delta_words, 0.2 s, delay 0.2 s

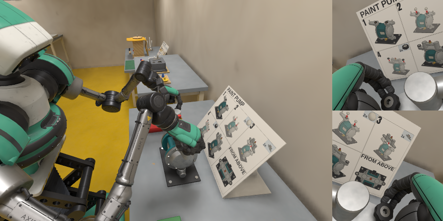R 64 414 411, 1 99 13, 99 0 -11, 26, tips 15 27 124, 24 69 125, 6 68 124, -10 40 64, -21 39 57. L 21 413 640, 6 99 -11, -88 0 -48, 26, tips 15 -28 124, 23 -68 125, 6 -69 125, -10 -40 64, -21 -39 57. Base. Camera 1386, -1 54 84, 100 2 0

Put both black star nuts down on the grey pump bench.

R up 1 ccw 10 close 15t503526491i499485496m500488496r500500495l501501497 L up 1 near 1 ccw 10 close 15t502475491i498514496m500513496r500500495l501500497 B500500500
